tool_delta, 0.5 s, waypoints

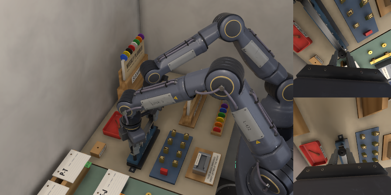R -6 861 858, 0 100 0, 85 0 -53, 25. L -74 861 696, 0 100 0, 48 0 -87, 25. Base. Camera 962, -2 66 75, 100 3 0

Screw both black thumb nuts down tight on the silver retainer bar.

R500500500501500639475 L500500500500500639475 B500500500
